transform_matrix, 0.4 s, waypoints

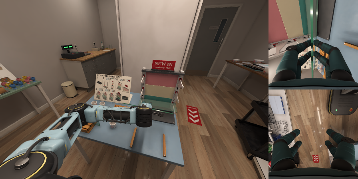R 201 -501 984, 0 0 -100, 0 100 0, 68, tips 19 -42 131, 19 42 131, -19 42 131, -19 -42 131. L 541 173 992, 79 23 -57, -57 -10 -82, 0, tips 19 7 130, 19 -8 130, -19 -8 131, -19 7 130. Base. Head 28 32. Camera 132 41 1399, 75 40 -53, 47 -88 0
right matrix: -1.000 0.003 -0.002 0.201 0.003 1.000 0.001 -0.501 0.002 0.001 -1.000 0.984; gripper: 0.068; thumb: 0.019 -0.042 0.131; index: 0.019 0.042 0.131; middle: -0.019 0.042 0.131; ring: -0.019 -0.042 0.131
left matrix: 0.240 -0.566 0.789 0.541 -0.969 -0.096 0.227 0.173 -0.053 -0.819 -0.571 0.992; gripper: 0.000; thumb: 0.019 0.007 0.130; index: 0.019 -0.008 0.130; middle: -0.019 -0.008 0.131; ring: -0.019 0.007 0.130
base: 0.000 0.000 0.000
head: 0.489 0.558

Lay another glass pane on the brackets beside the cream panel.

right matrix: -1.000 0.003 -0.001 0.201 0.003 1.000 0.001 -0.502 0.001 0.001 -1.000 0.984; index: 0.019 0.043 0.131; middle: -0.019 0.043 0.131; ring: -0.019 -0.043 0.131
left matrix: 0.245 -0.053 0.968 0.577 -0.969 0.004 0.245 0.111 -0.017 -0.999 -0.051 1.003; thumb: 0.019 -0.012 0.119; index: 0.019 0.023 0.108; middle: -0.019 0.024 0.109; ring: -0.019 -0.023 0.110
